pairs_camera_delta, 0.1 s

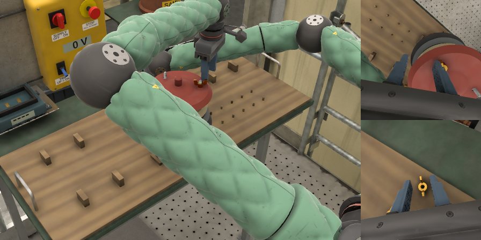R -202 -79 1583, -65 53 55, 10 -65 75, 34. L 83 -143 1308, -1 75 66, -45 58 -67, 46. Base. Camera 1043, 1 -75 -66

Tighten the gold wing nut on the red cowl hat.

R: position x=+0 y=+0 z=-1 | L: position x=+11 y=+10 z=-12 grip=+1 | base forward=+0 left=+0 turn_left=+0.0
